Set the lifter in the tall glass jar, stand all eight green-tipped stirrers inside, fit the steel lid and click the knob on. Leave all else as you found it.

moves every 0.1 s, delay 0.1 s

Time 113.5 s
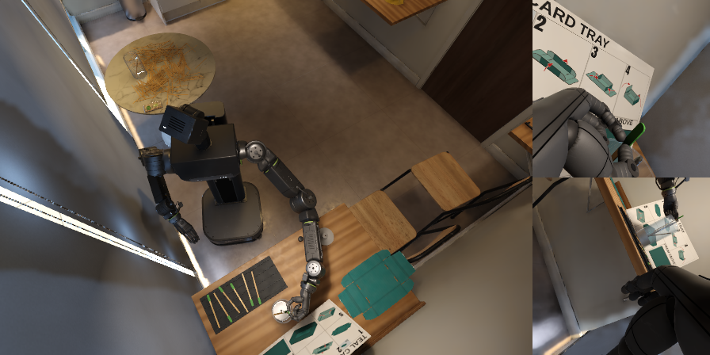C565 R403851333510589456583468455080t513490603i518589604m503590605r489590602l476588586e348810428 L522795244412522458457499590000t515472590i516454591m505463556r492466550l482466546e543787358

L501483503498503496500t500501500i500499500
L503470505496506492500t500502499i500498499
L502459506494510487500t500503500i500497500
L498455507493513484500t499504500i499493500m500500503r500500502l500500501e507473492
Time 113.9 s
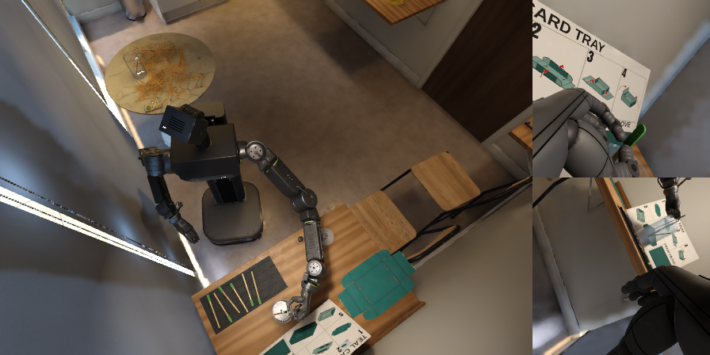C565 R403851333510589456583468455080t513490603i518589604m503590605r489590602l476588586e348810428 L523792244412524460459502591002t515473590i516453591m505463556r492466550l482466546e544786357

L494454508492514482500t500502500m500500504r500501503l500500502
L489456510492514481500m500500505r500502503l500500502
L483462515492514481500t500499500r500501502l500500502
L476468520492515481500m500500502r499500503
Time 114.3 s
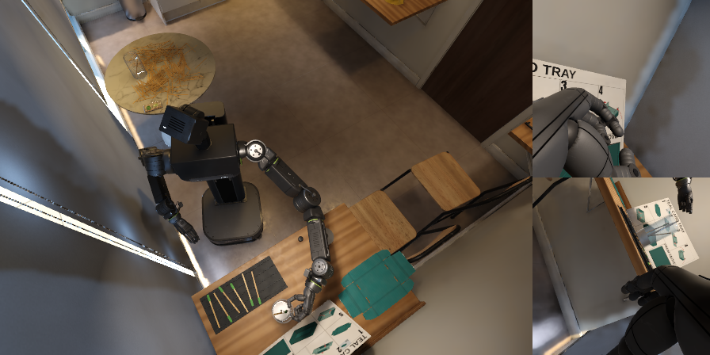C565 R403851333510589456583468455080t513490603i518589604m503590605r489590602l476588586e348810429 L522778247412538470474515595008t515476590i515447591m505464560r492467553l482466547e546778355

L471476524491515481500t500500501l500500501
L468482527491515481500l500500501
L466488529491515481500
L466492529492515481500
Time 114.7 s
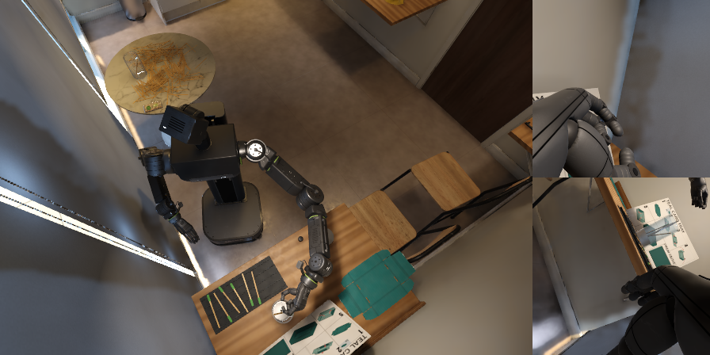C565 R403851333510589456583468455080t513490603i518589604m503590605r489590602l476588586e348810429 L514770254418553479494528596008t515475590i515446591m505464562r491467555l482466549e548773357

L465498530492515482500l500501501
L465503529492515482500
L467511528492515482500
L469518526492515481500
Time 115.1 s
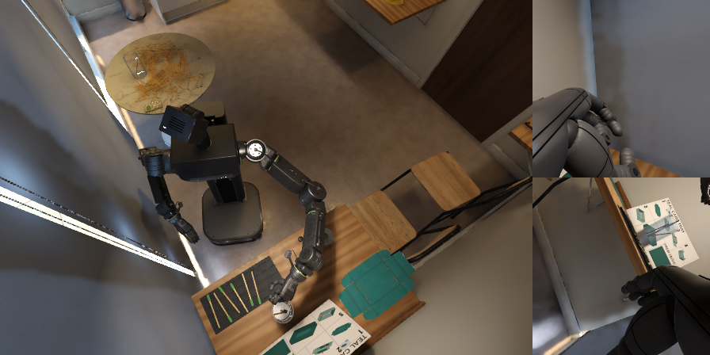C565 R403851333510589456583468455080t513490603i518589604m503590605r489590602l476588586e348810428 L503770263428568486515535592008t515475591i515446591m505464562r491467556l482467550e551772360

L473525523492515481500e502502504
L476531520492515481500e501502502
L480535516492515481500
L484538513492515481500
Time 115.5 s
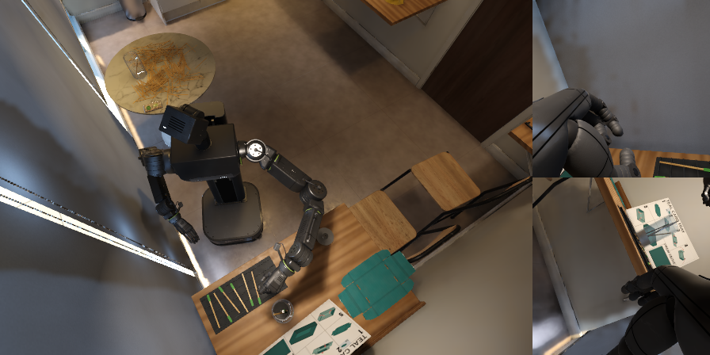C565 R403851333510589456583468455080t513490603i518589604m503590605r489590602l476588586e348810428 L495777270442581490537538585008t515475591i515446591m505464562r491467556l482467550e552773361

L487540510492515481500
L489541508491515482500
L491542507491515481500
L493543506492515481500
